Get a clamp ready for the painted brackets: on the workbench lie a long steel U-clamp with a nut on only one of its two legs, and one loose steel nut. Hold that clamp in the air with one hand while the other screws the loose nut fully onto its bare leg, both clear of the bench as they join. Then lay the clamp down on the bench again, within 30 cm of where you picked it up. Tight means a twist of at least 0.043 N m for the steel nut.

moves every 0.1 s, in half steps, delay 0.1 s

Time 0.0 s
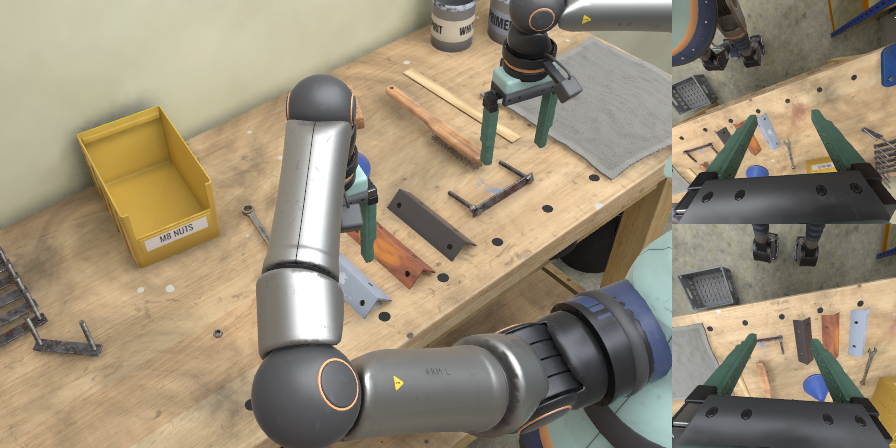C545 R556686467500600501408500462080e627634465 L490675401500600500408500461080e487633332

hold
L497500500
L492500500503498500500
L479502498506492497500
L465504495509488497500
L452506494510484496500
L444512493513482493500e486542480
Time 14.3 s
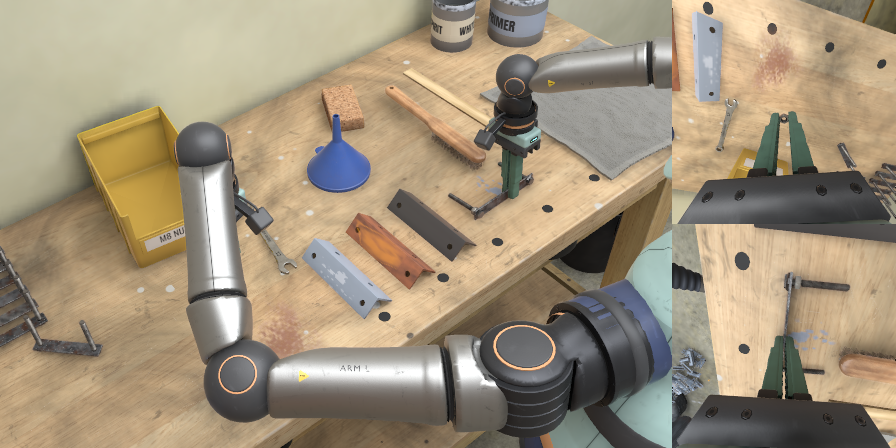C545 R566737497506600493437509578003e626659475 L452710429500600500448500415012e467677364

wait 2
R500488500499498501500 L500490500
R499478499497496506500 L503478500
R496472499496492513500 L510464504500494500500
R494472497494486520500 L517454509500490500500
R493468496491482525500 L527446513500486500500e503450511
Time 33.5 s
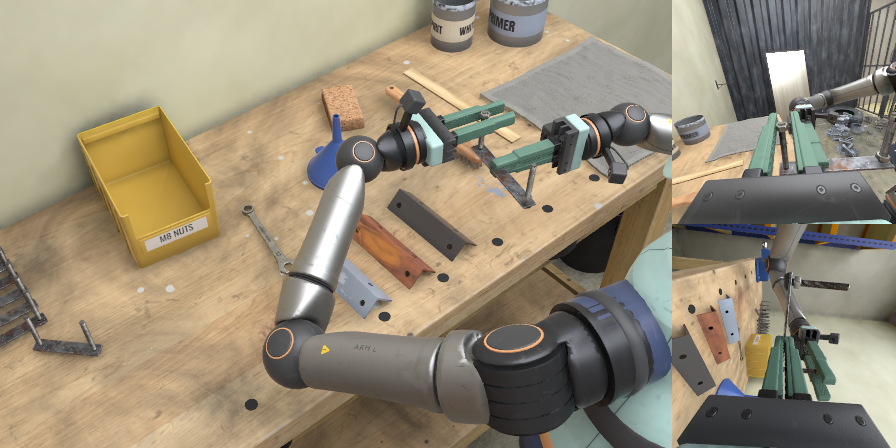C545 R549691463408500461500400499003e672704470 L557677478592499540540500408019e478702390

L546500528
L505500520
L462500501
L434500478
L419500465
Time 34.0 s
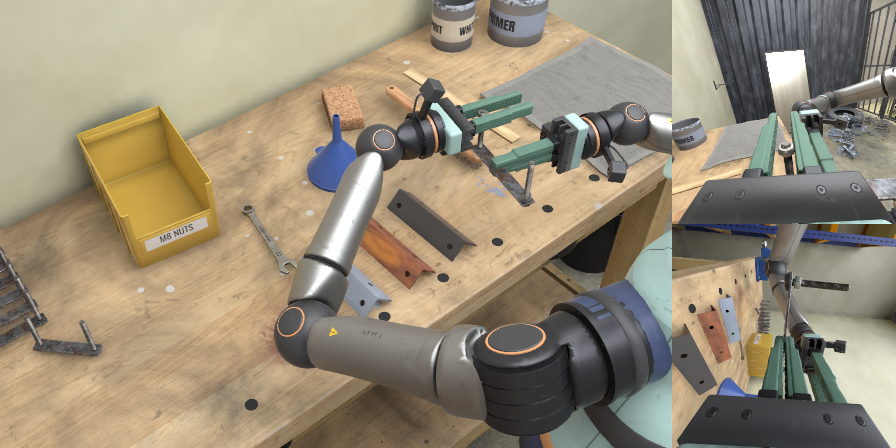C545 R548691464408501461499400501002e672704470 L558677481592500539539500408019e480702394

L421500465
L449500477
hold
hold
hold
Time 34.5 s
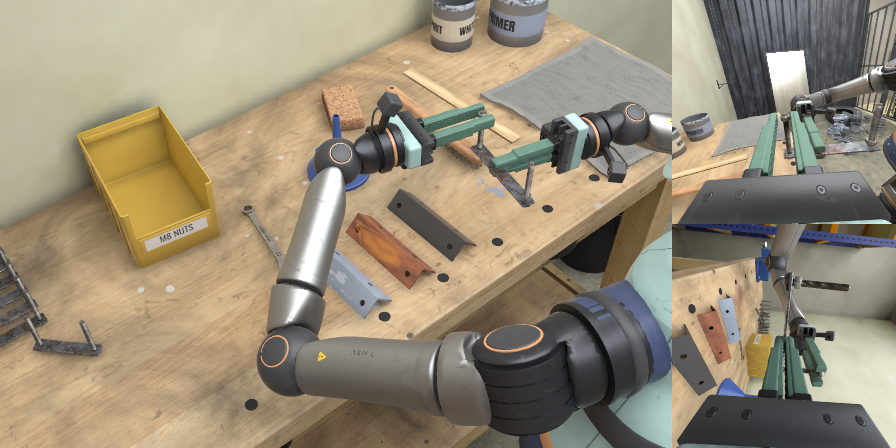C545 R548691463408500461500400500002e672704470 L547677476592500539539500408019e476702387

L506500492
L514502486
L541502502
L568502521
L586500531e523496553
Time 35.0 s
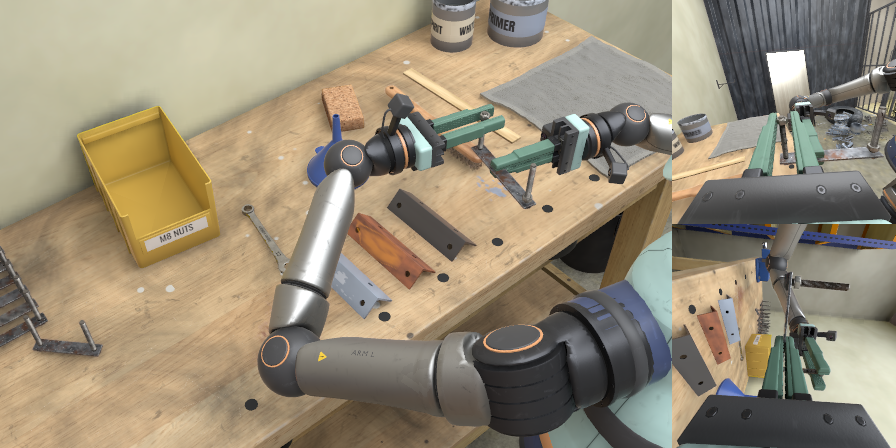C545 R549691463408500461500400499003e672704470 L554677477592500540540500408019e478702390

L582500532e526492556
L546500530
L504502524
L460500502
L432500479
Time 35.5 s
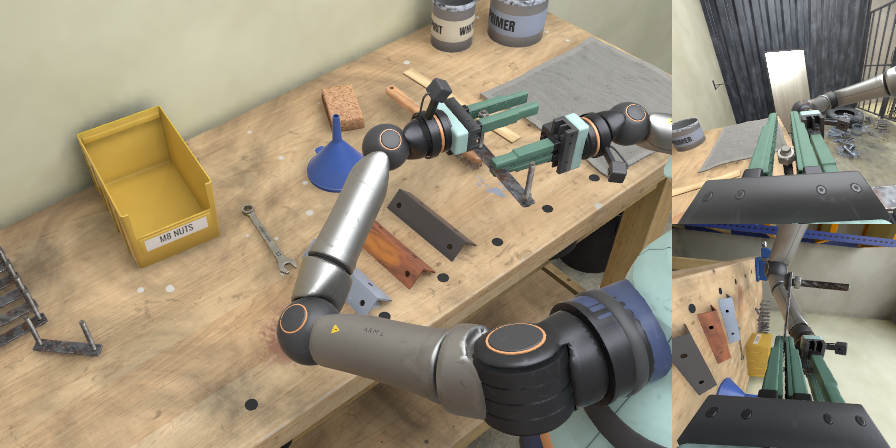C545 R548691464408500461499400501003e672704470 L562677483592500539539500408019e481702397

L417500469
L420500466
L455500468
L496500476
L540500498
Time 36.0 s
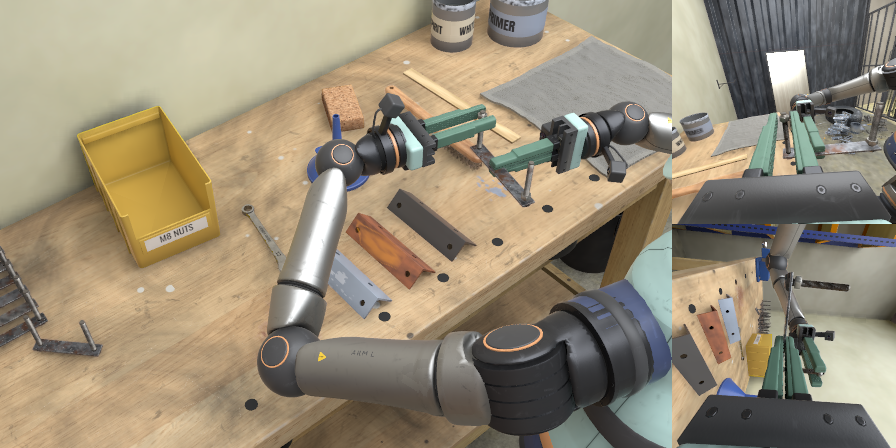C545 R548691463408500461499400500003e672704470 L548678475592500540540500408018e476702387

L568502521
L583502531e523496553
L582500532
L548500529
L504500524
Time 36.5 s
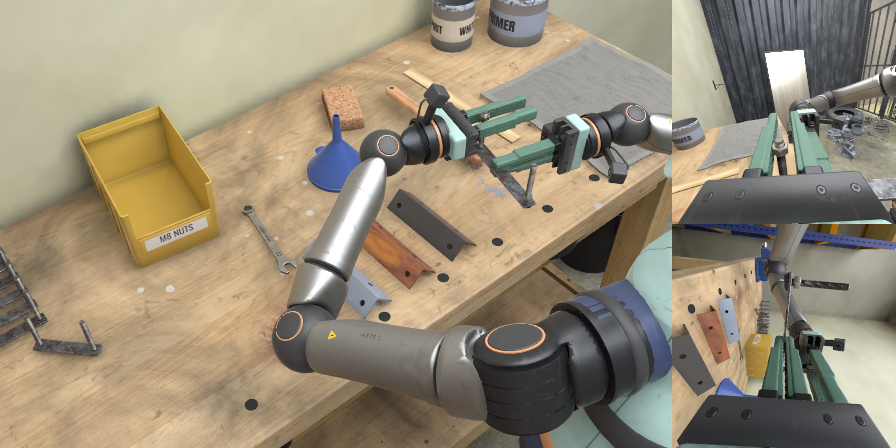C545 R549691463408500461500400500003e672704470 L565678482592500539539500408018e482702397

L460500502
L432500479
L417500469
L420500466
L455502468
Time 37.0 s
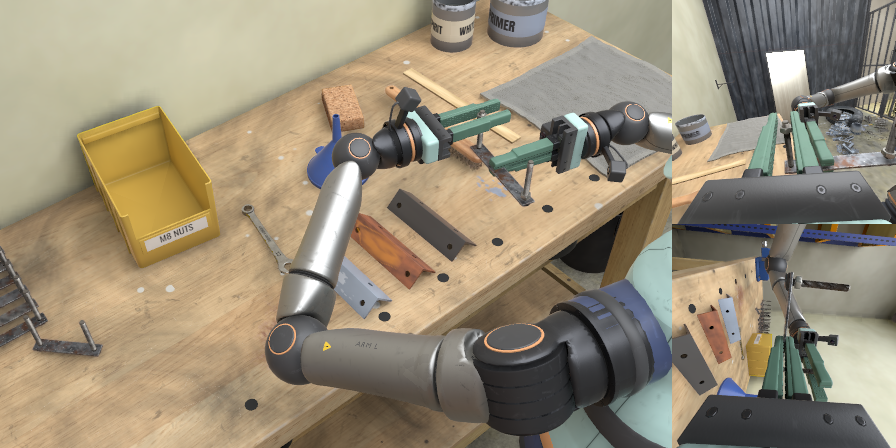C545 R548691464408501461499400501003e672704470 L549678477592500540540500408019e477702389

L498502475
L540500498
L569500520
L583500531e522494554
L582500532
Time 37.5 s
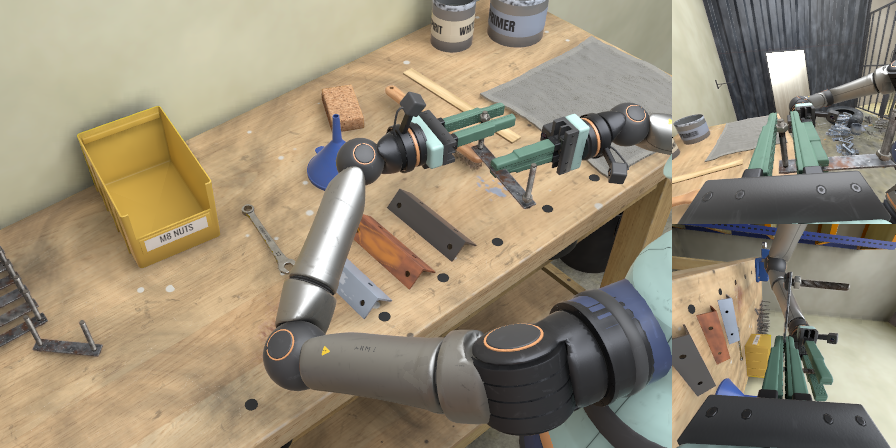C545 R549691463408500461500400499003e672704470 L559678479592500540540500408019e479702392

L548500529
L505500523
L460502502
L432500479
L417500469
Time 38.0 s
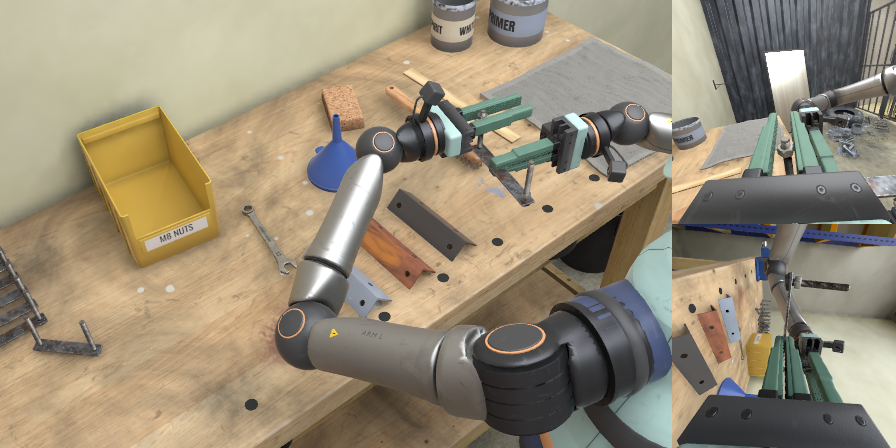C545 R548692464408501461499400501002e672704470 L560678482592500539539500408019e481702397

L420500466
L454502470
L496502476
L540500498
L569502520
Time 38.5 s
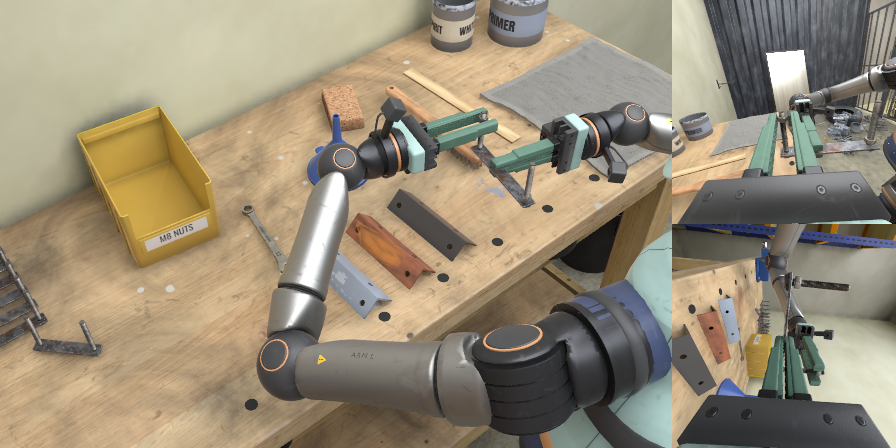C545 R548691463408500461500400500002e672704470 L550678475592500540540500408019e477703387

L586502531
L582500532e525492554
L548500529
L504500524
L460500502
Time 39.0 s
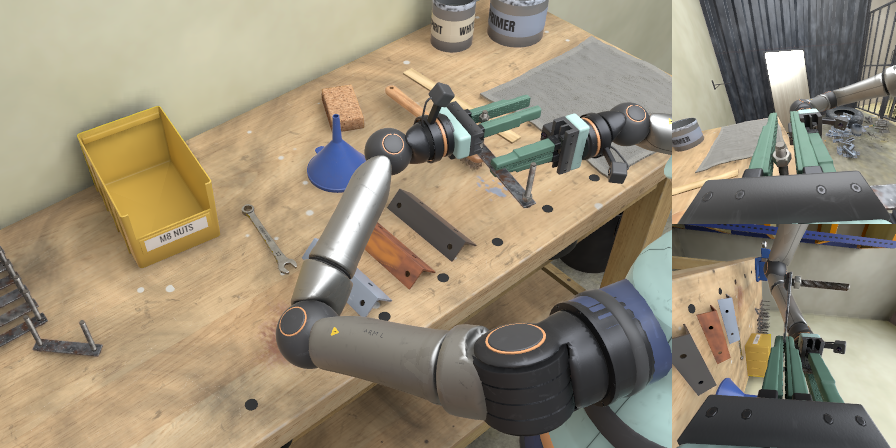C545 R548691464408500461500400500003e672704470 L564679483592500539539500408019e482702398

L432498479
L419500465
L420500463
L449500477
L480500491
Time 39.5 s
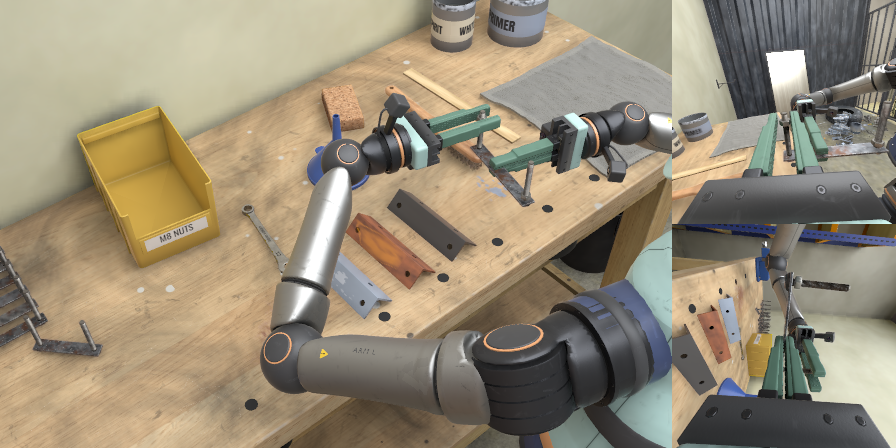C545 R548691463408501461499400500002e672704470 L547679476592500539539500408019e477702387

hold
hold
L504500490
L516500485
L542500501
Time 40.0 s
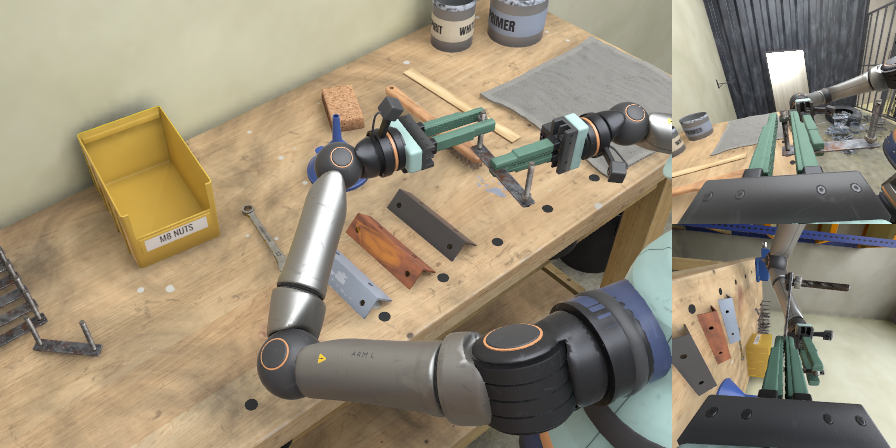C545 R548691463408500461500400500002e672704470 L548679475592500539539500408019e476702386

L569502520
L587502530
L582500532
L548500532
L505500526
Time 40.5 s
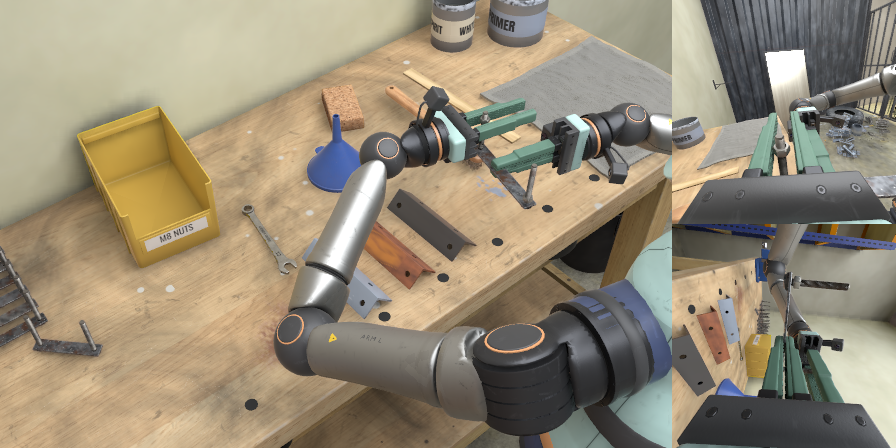C545 R549691463408500461500400500003e672704470 L564679481592500539539500408019e481703395

L459500504e490492490
L431500480
L417500469
L420500466
L455500468
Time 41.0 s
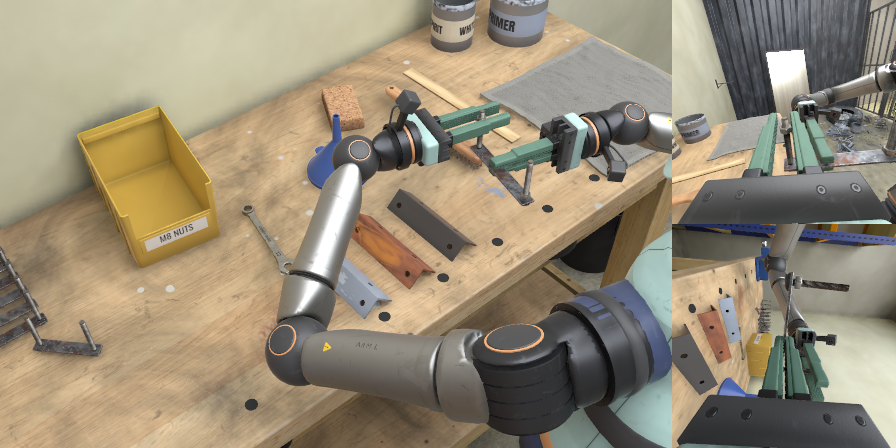C545 R548691464408501461499400501003e671704470 L549679477592500539539500408019e477702389

L498500475
L540500495
L568502518
L586500531
L583500531
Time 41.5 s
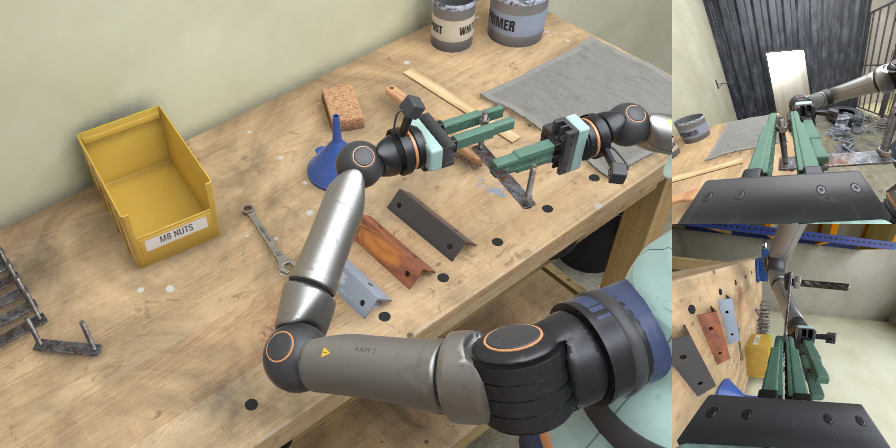C545 R549691463408500461500400499003e672704470 L557679478592500540540500408019e478703389

L549500531
L504500527
L460500505e490494490
L431500480e474492461
L413500467
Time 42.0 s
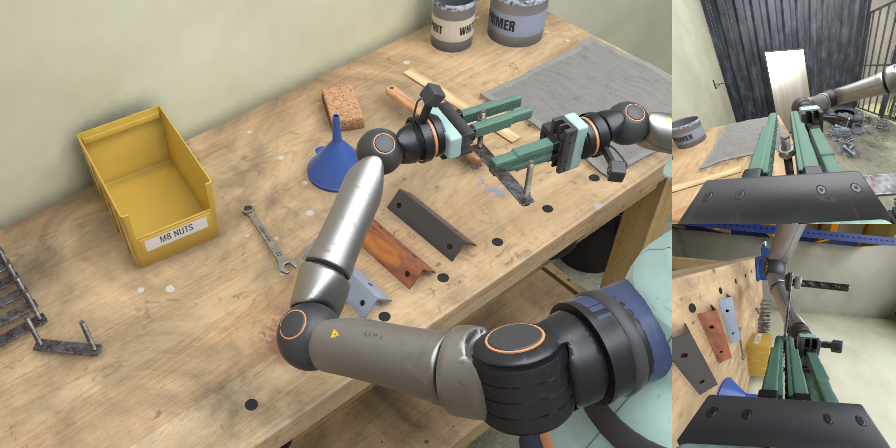C545 R548692464408500462499400501003e672704470 L560679482592500539539500408019e482703397

L419500468
L455500468
L496500473
L540500495
L569502520
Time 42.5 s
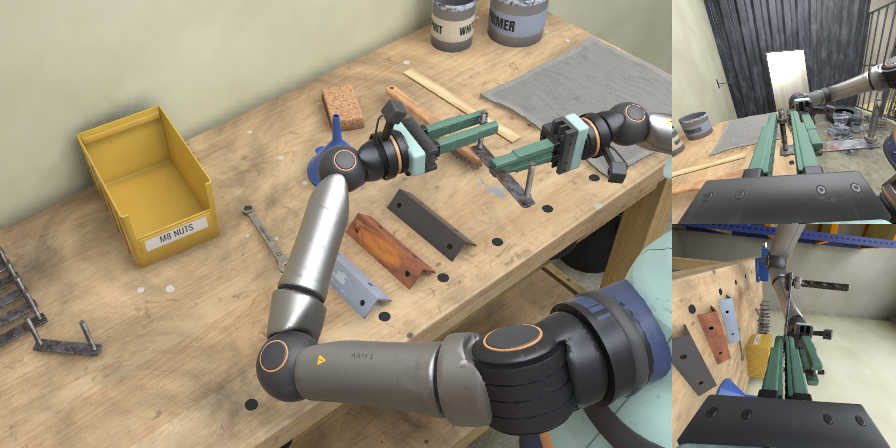C545 R548691463408500461500400500002e672704470 L549679475592500540540500408019e476702386

L586502531
L583500531
L546500530
L502500525
L460502505
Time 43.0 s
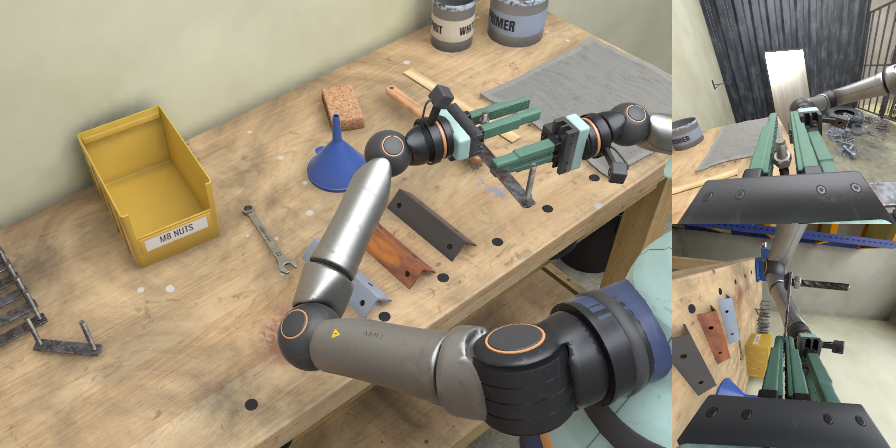C545 R549691463408500461500400500003e672704470 L565679483592500539539500408018e482703397

L431500480
L414500469
L419500468e473492449
L452500468
L496500473
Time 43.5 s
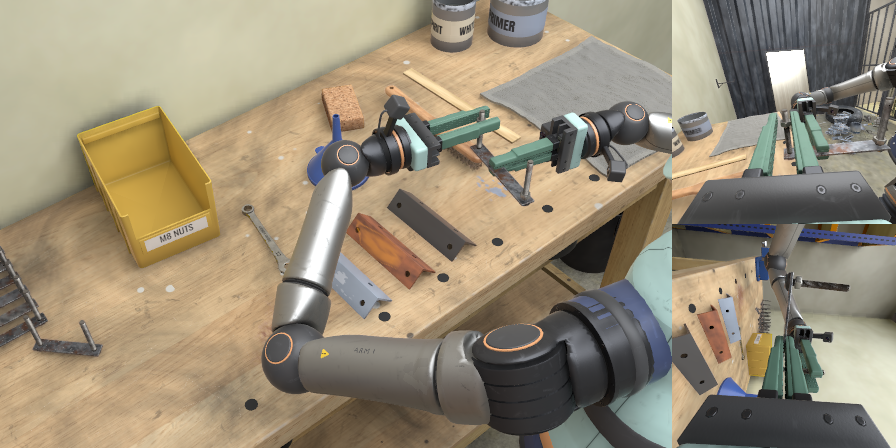C545 R548691464408501461499400501003e672704470 L548680477592500539539500408019e478703389

L540500495
L569502520
L584500530
L582500532
L546500530
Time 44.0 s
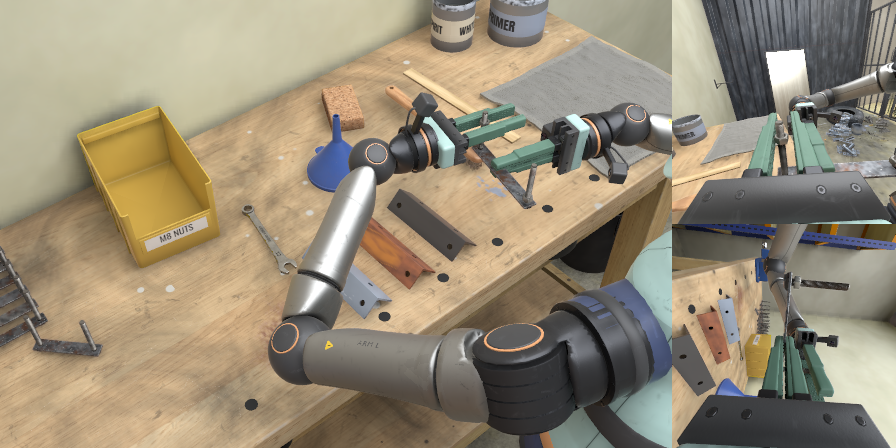C545 R549691463408500461500400499003e672704470 L563680480592500539539500408019e481703395

L502500525
L462500504
L432500479
L416500465
L420500463
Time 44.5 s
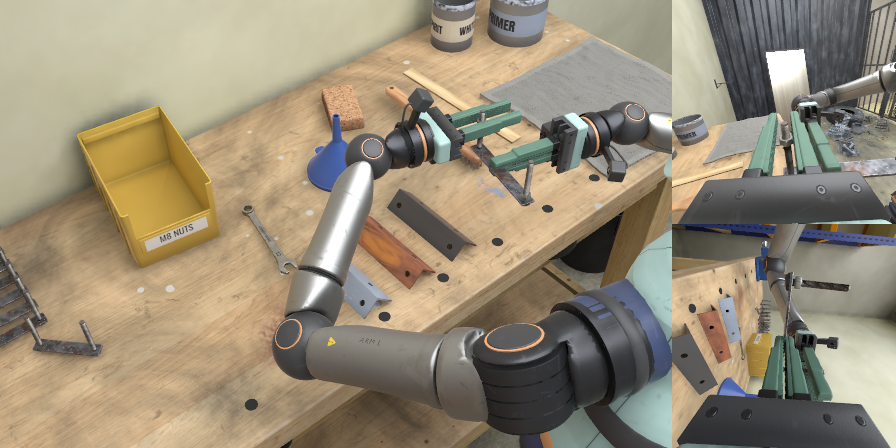C545 R548691464408500461499400501003e672704470 L556680480592500539539500408019e480703394

L449500477e482492467
hold
hold
hold
L504500490
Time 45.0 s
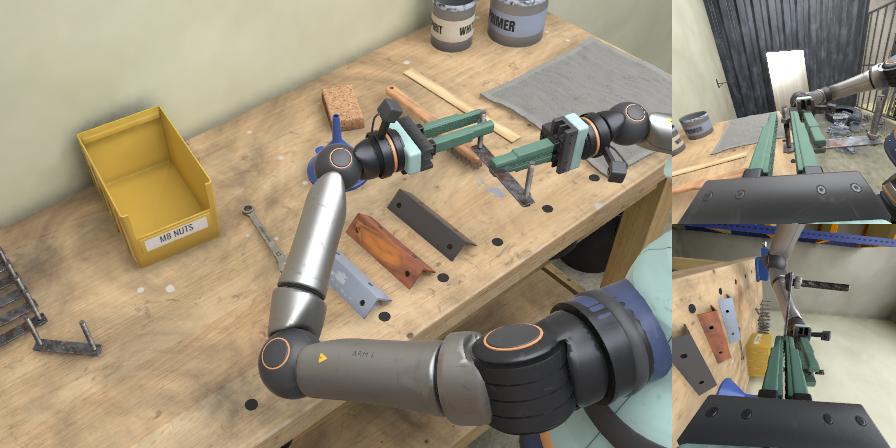C545 R548691463408500461500400500002e672704470 L547680476592500539539500408019e477703386

L516500485
L541500499
L569502520
L586500531
L582500532
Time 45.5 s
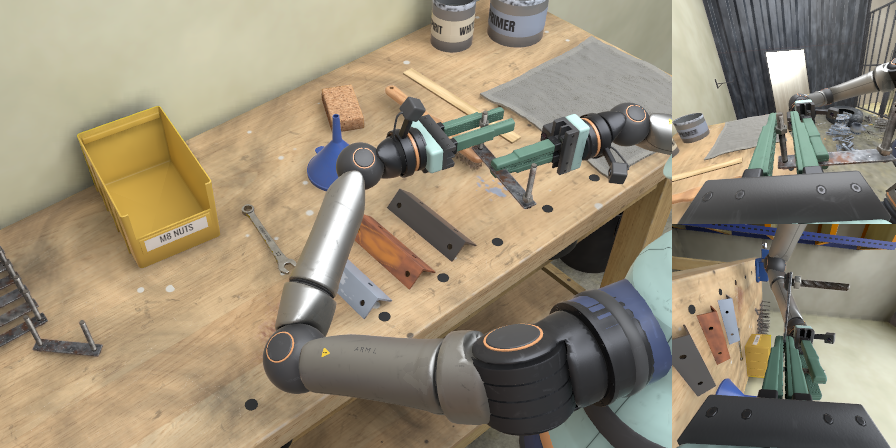C545 R549691463408500461500400499003e672704470 L559680479592500540540500408019e479703392

L546500530
L504502524
L460502505
L431500480
L414500469
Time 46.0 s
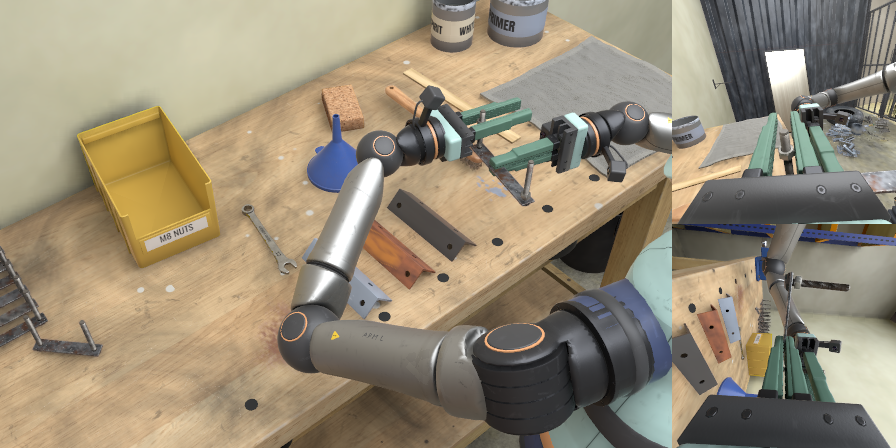C545 R548691464408500462499400501003e672704470 L560680482592500539539500408019e482704397

L419500468e473494449
L454500470e478492460
L496500473
L541500494
L569500520
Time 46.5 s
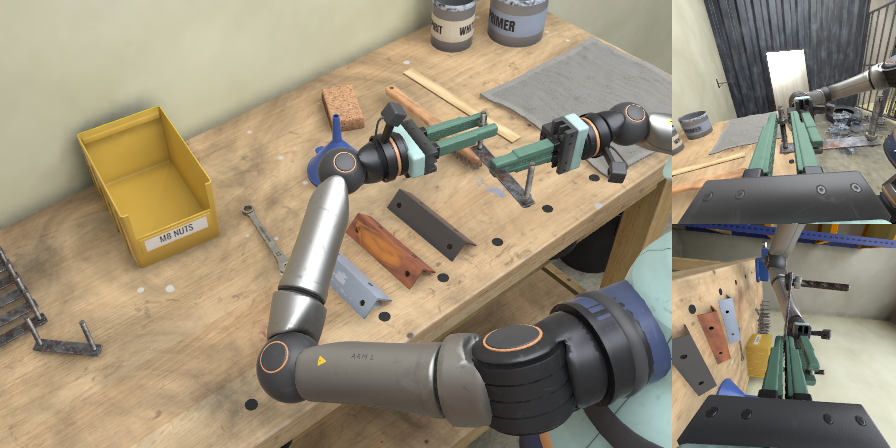C545 R549691463408500461500400500002e672704470 L550680475592500540540500408019e477703386

L586502531
L582502532
L548500529
L505500526
L460500505
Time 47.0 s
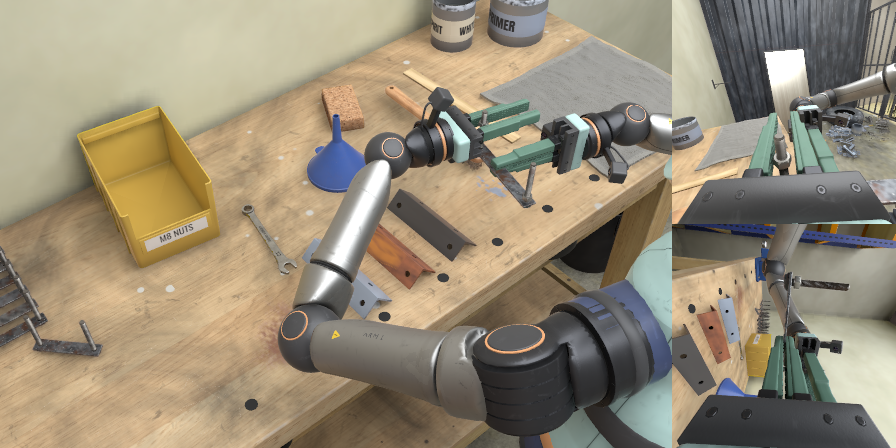C545 R548691464408500461500400500003e672704470 L564680483592500539539500408019e483704398

L431500480
L416500467
L417500466
L455502468e481494460
L498502475
